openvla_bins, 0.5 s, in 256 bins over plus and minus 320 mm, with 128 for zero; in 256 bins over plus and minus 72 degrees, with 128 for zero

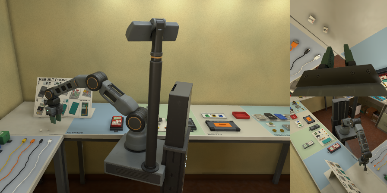R -580 154 1421, -4 94 35, 46 -30 84, 30. Base. Camera 735, 4 -94 -35

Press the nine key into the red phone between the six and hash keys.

110 133 127 128 113 123 81 128 128 128
